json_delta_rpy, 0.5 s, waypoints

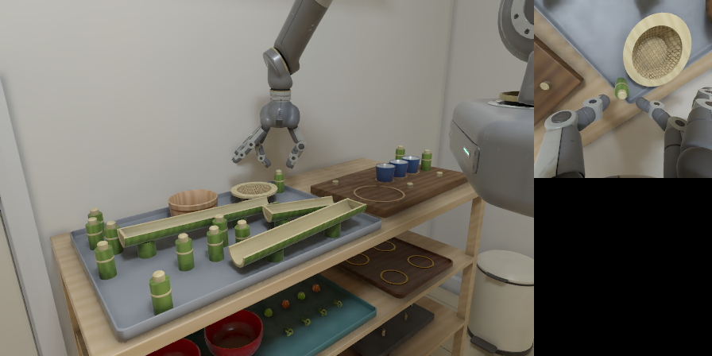R 557 -458 102, 7 -5 -100, 97 24 6, 44, tips 0 -35 176, 30 121 160, 0 33 178, -30 124 157. Base. Camera 240 514 355, 33 -90 -29, -94 -33 -4

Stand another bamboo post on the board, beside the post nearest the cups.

{"arm": {"position": {"x": -0.1, "y": -0.5, "z": -40.3}, "rotation": {"roll": 0.0, "pitch": 0.1, "yaw": 0.0}, "thumb": {"thumb_x": 0.0, "thumb_y": -0.2, "thumb_z": 0.0}, "index": {"index_x": 0.0, "index_y": 4.3, "index_z": -4.2}, "middle": {"middle_x": 0.0, "middle_y": 0.1, "middle_z": -0.1}, "ring": {"ring_x": 0.0, "ring_y": -0.1, "ring_z": 0.1}}}
